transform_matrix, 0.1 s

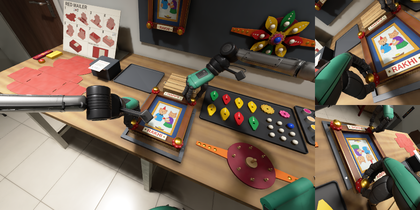R 490 -333 61, -1 -1 -100, 8 100 -1, 17, tips 14 29 124, 23 61 125, 6 60 125, -9 40 58, -21 40 52. L 448 -56 60, 0 1 -100, -82 57 1, 18, tips 17 -28 124, 24 -62 126, 6 -60 125, -10 -41 57, -22 -41 52. Base. Head -19 39. Camera 145 -29 472, 63 -26 -73, -33 -94 5
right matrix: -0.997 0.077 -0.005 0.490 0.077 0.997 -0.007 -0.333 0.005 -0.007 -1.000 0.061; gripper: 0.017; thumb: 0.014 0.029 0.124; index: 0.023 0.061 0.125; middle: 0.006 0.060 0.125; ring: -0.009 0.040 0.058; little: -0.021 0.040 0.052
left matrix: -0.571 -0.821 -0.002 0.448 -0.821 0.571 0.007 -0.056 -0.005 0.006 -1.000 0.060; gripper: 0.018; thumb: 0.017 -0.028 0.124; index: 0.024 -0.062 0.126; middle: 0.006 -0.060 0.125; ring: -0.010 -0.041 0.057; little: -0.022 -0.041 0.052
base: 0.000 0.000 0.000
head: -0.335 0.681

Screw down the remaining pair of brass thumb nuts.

right matrix: -0.888 0.461 0.004 0.489 0.461 0.888 -0.002 -0.331 -0.004 0.000 -1.000 0.061; gripper: 0.002; thumb: 0.019 0.057 0.113; index: 0.021 0.048 0.120; middle: 0.005 0.047 0.119; ring: -0.010 0.041 0.057; little: -0.021 0.041 0.052
left matrix: -0.842 -0.539 -0.004 0.446 -0.539 0.842 0.001 -0.054 0.003 0.003 -1.000 0.060; gripper: 0.003; thumb: 0.017 -0.054 0.114; index: 0.021 -0.046 0.120; middle: 0.005 -0.048 0.119; little: -0.021 -0.041 0.051
